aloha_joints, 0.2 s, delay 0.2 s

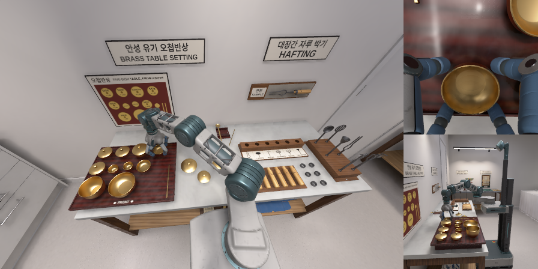R joints 7 -56 60 50 0 69 3, 570 377 91, 0 0 -100, 69 72 0, 81, tips 0 -51 157, 50 0 157, 0 49 157, -50 0 157. Torso joints 589. Base. Camera 20 156 781, 69 -6 -72, -9 -100 0
[0.122, -0.976, 1.050, 0.878, -0.003, 1.212, 0.051, 0.51, 0.000, -0.051, 0.157, 0.050, 0.000, 0.157, 0.000, 0.049, 0.157, -0.050, 0.000, 0.157, 0.589, 0.000, 0.000, 0.000]

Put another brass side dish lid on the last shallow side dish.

[0.121, -0.974, 1.029, 0.879, -0.003, 1.232, 0.049, 0.57, 0.000, -0.056, 0.157, 0.055, 0.000, 0.157, 0.000, 0.055, 0.157, -0.055, 0.000, 0.157, 0.589, 0.000, 0.000, 0.000]
